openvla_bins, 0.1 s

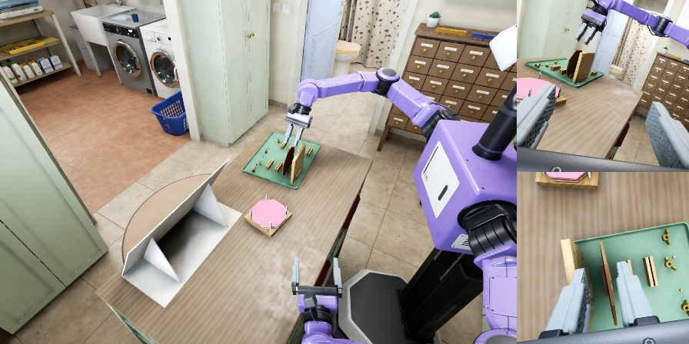R 136 -124 1158, -28 91 32, -89 -37 28, 30. L 158 251 771, 11 -71 69, 98 -2 -18, 94. Base. Camera 868, -1 -74 -67

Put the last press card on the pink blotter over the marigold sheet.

129 128 132 126 129 126 82 128 128 128 128 128 128 255 128 128 128
